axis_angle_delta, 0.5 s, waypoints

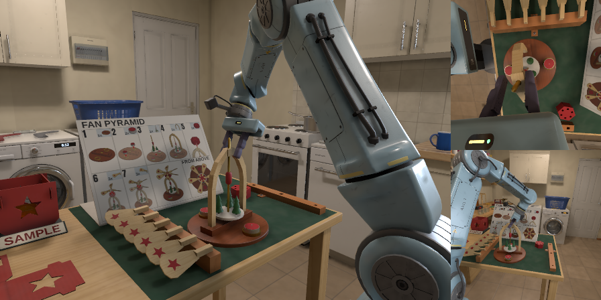R 509 -76 1063, -7 50 -86, 99 15 0, 32. Camera -37 407 1208, 74 -65 -19, -66 -75 1

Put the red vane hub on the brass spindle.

position: 0.7 -0.1 4.7; rotation: -0.52 0.02 -0.85 2.3
